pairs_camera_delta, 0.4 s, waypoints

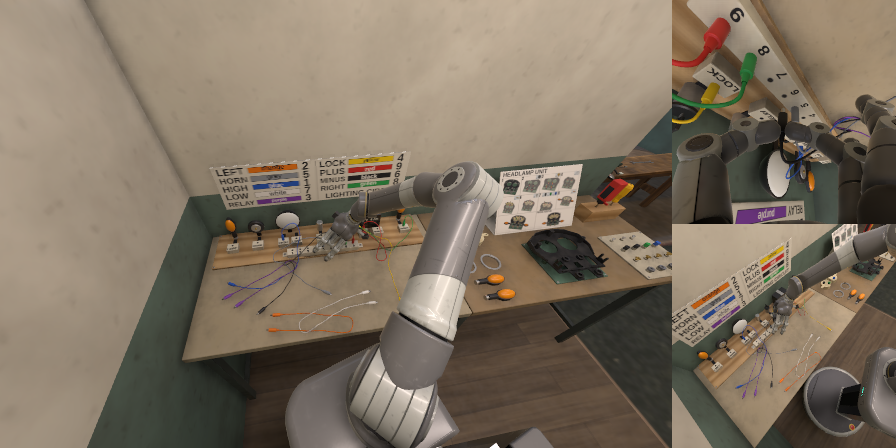R -20 62 1072, -47 46 75, -41 64 -65, 4, tips 0 -16 159, 30 91 177, 0 11 161, -30 92 177. Base. Camera 890, 0 -71 -71

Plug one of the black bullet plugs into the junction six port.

position x=+0 y=+11 z=+8 rotation rx=+2.4 ry=-0.4 rz=+0.3 grip=-4 thumb thumb_x=+0 thumb_y=+9 thumb_z=-6 index index_x=+0 index_y=+2 index_z=-1 middle middle_x=+0 middle_y=-14 middle_z=-9 ring ring_x=+0 ring_y=+2 ring_z=-1 | base forward=+0 left=+0 turn_left=+0.0
